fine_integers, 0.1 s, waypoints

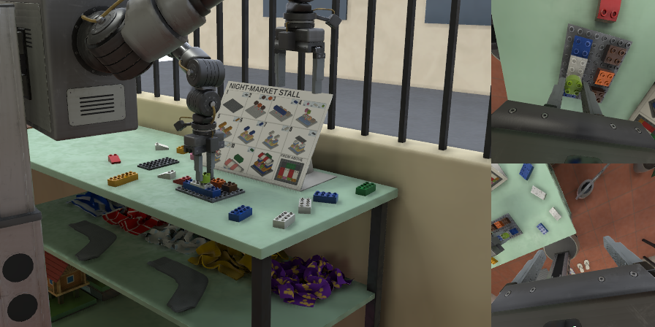R 459 -292 363, 0 0 -100, 0 -100 0, 110. L 458 98 61, 0 1 -100, 99 16 0, 30. Base. Camera -402 -1291 560, 56 78 -27, 81 -59 0
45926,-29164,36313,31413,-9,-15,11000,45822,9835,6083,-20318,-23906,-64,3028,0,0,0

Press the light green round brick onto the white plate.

45938,-29108,36328,31413,-8,-11,11000,45822,9835,5083,-20219,-24036,-19,0,0,0,-1
